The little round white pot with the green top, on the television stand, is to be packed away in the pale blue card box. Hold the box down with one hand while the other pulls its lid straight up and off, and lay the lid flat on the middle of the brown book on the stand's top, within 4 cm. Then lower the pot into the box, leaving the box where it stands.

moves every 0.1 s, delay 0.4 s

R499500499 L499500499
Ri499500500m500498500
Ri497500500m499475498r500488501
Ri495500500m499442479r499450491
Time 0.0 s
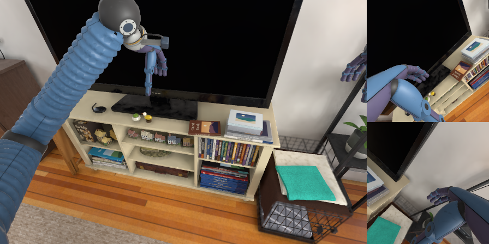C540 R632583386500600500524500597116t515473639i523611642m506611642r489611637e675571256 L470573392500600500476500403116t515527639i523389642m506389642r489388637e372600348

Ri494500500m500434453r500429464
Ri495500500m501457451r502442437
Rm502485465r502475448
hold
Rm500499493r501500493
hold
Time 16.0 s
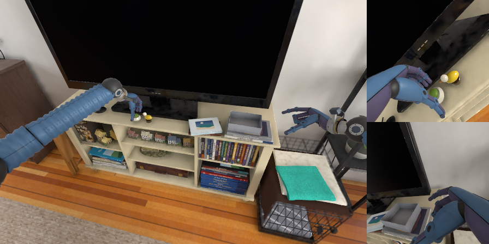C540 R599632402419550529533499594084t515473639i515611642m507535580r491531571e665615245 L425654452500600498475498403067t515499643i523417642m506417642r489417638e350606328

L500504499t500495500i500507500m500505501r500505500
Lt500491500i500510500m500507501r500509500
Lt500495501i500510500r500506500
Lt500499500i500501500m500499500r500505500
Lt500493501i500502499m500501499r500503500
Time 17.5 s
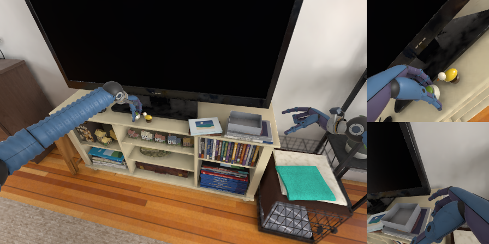C540 R599631402419550529533499594084t515473639i515611642m507535580r491531571e665615245 L425654452500600499475499403043t514486645i523428642m506427642r489432638e350607328

L550487489499513500500
L552491488500514500500
R500500499 L554495487500515500500
L554496487500515500500t502486501m500507498e525504518
L554495488500514500500e527503519
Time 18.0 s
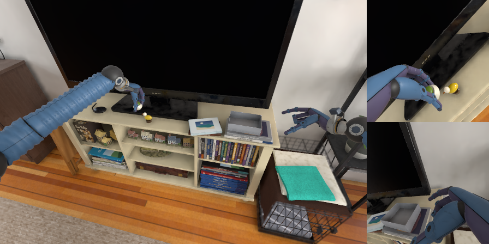C540 R599632402419550529533499594084t515473639i515611642m507535580r491531571e665615246 L434637450500600499467499406044t514486645i523428642m506427642r489433638e352602332

L553495488500514499500e528504518
L554496488500515499500
L553496487500515500500
L553498487500514500500
R499500499 L553498488500514499500
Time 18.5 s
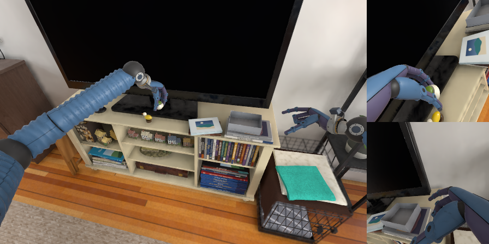C540 R599631402419550529533499594084t515473639i515611642m507535580r491531571e665615245 L463633444498600499443498418044t515486645i523428642m506427642r489433638e364604341

L553499488500514499500
L553500487500515500500e537501516
L553501487500515500500e539499516
L553501487501514499500e541501515
L553503487500514499500e543502513
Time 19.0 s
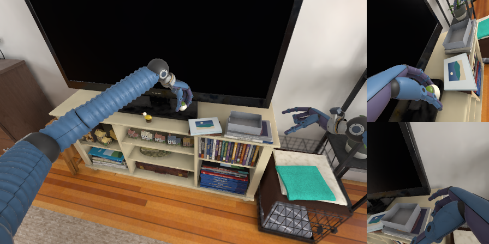C540 R599631402419550529533499594084t515473639i515611642m507535580r491531571e665615245 L492632437499600499423498436044t515486645i523428643m506427642r489433638e380607349

L553503488500514500500
L553503488501514500500
L552505487500514500500
L550504488500514499500
L546503490501513499500
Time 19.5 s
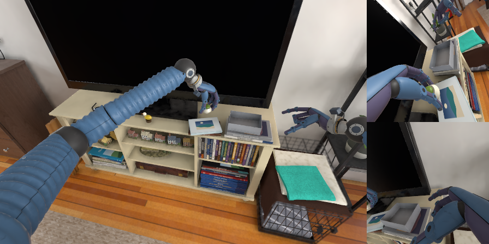C540 R599632402419550529533499594084t515473639i515611642m507535580r491531571e665615245 L521632430499600499408498460044t515486645i523428643m506427642r489433638e401608357

L539504490501511500500
L532503491500509500500
L524502494500507499500e525495503
L517501496500505499500
L508500498
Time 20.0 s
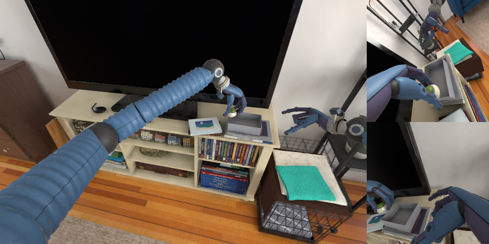C540 R599632402418550529533499594084t515473639i515611642m507535580r491531571e664615245 L548634424498600500401498485044t515486645i523428643m506427642r489433638e424608361

L502500498
hold
hold
hold
hold
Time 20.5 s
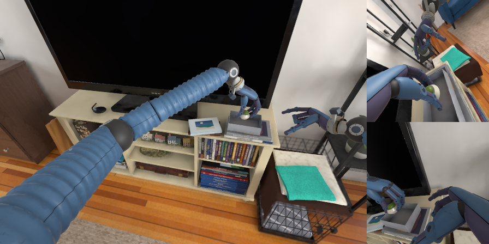C540 R599632402419550529533499594084t515473639i515611642m507535580r491531571e664615245 L561636421498600500400498496044t515486645i523428643m506427642r489433638e435606362

L498500500
L497500500
L497500500
L498500499
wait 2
L500509500
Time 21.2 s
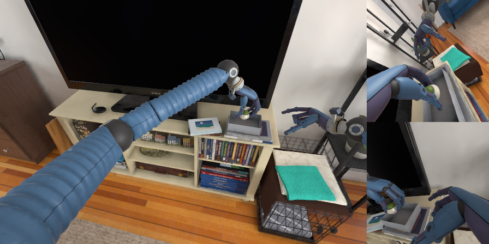C540 R599632402418550529533499594084t515473639i515611642m507535580r491531571e664615245 L560635422499600500400499496044t515486645i523428643m506427642r489433638e435607362

L500518501500500501500
L500522501
L500520500
L499518499
L498515499
L499511500
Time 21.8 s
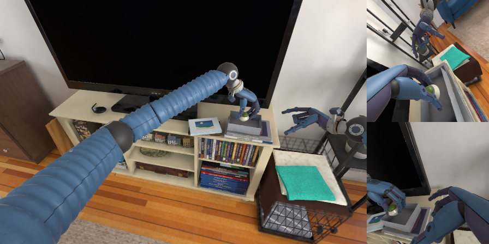C540 R599632402419550529533499594084t515473639i515611642m507535580r491531571e664615245 L560639422498600500400498496044t515486645i523428643m506427642r489433638e435608361

L499509500t500489501i499507499m500505499
L499505499t500497500i500503499m500502499
L499502499t500501500i500500499m500499500
Li500499500r500499500
Lt500501500m500499500r500498500
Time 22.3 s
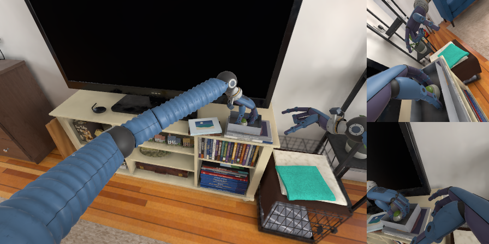C540 R599632402419550529533499594084t515473639i515611642m507535580r491531571e664615245 L560648422498600500400498496044t515486645i523428643m506427642r489433638e436612359

Li500499500m500499500r500498500
Lt500503500i500497500m500497500r500496500
Lt500508499i500494500m500494500r500492500
Lt500510499r500489500
Lt500507499m500498500
Lt500502500
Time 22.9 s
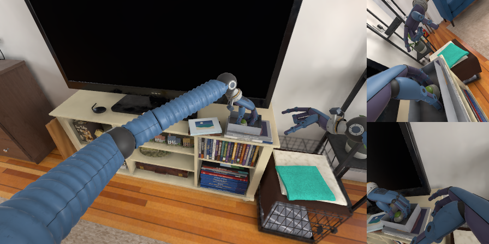C540 R599632402418550529533499594084t515473639i515611642m507535580r491531571e664615245 L560649422498600500400498496048t515489644i523426643m506425642r489431638e436613359

Lt500499500
hold
hold
L499495499
L499488499
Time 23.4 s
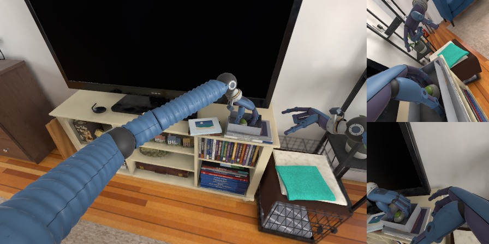C540 R599632402418550529533499594084t515473639i515611642m507535580r491531571e664615245 L560650422498600500400498496063t515498644i523420643m506420642r489419638e436613359

L499480500
L499473499t500502500i500498500m500498500r500498500
L496465498t500506499i500494500m500495500r500494500e498483508
L492461495t500509498i500491500m500492500r500492500e493482508
L481465488t500510498i500490500m500490500r500490500e482488505
L473472482t500509502i500490500m500489500r500490500
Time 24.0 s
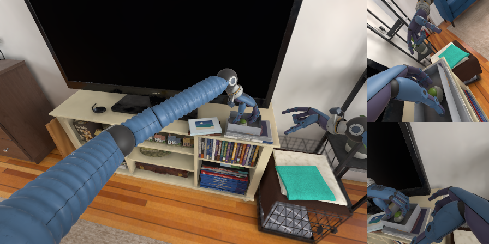C540 R599632402418550529533499594084t515473639i515611642m507535580r491531571e664615245 L560643422498600500400498496062t515497644i523420643m506420642r489419638e436611360

L470479481t500507501i500490500m500489500r500490500
L474484483t500511498i500490499m500490499r500490500
L480489486t500512496i500490499m500490499r500490500
L485492490t500512496i500489500m500490500r500489500
L491496495t500509497m500492500
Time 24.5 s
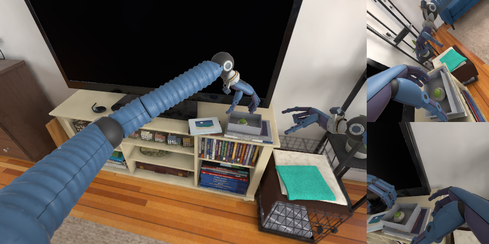C540 R599631402419550529533499594084t515473639i515611642m507535580r491531571e664614245 L551625417498600501400498496089t515510644i523406643m506405642r489405638e427604363

Lm500496500
hold
hold
L499500499
hold
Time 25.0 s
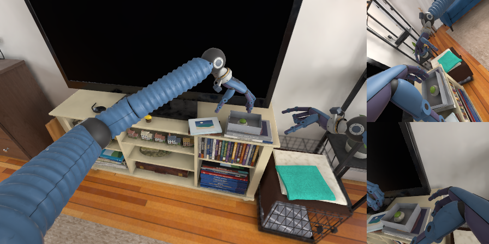C540 R599631402418550529533499594084t515473639i515611642m507535580r491531571e665614245 L544621411498600500400498496116t515527639i524390642m506390642r489389638e417604362

hold
hold
hold
hold
hold
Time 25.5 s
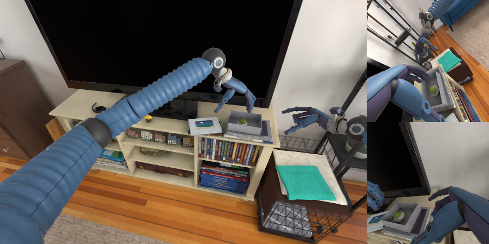C540 R599631402418550529533499594084t515473639i515611642m507535580r491531571e665614245 L544621411498600500400498496116t515527639i524390642m506389642r489389638e417604362

hold
hold
hold
hold
hold
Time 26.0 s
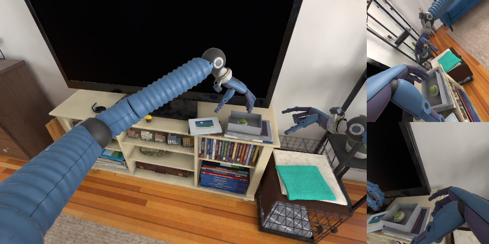C540 R599631402418550529533499594084t515473639i515611642m507535580r491531571e665614245 L544621411498600500400498496116t515527639i524390642m506389642r489389638e417604362

done
